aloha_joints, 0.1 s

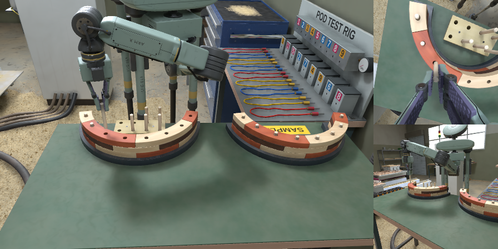R joints 4 110 66 99 65 109 72, 464 -378 178, -1 1 -100, 5 100 1, 9. Torso joints 588. Base. Camera 1244 -490 636, -72 38 -58, 44 90 4
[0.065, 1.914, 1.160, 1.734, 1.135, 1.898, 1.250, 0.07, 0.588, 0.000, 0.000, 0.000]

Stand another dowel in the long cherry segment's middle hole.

[0.059, 1.921, 1.179, 1.736, 1.140, 1.875, 1.262, 0.00, 0.586, 0.000, 0.000, 0.000]
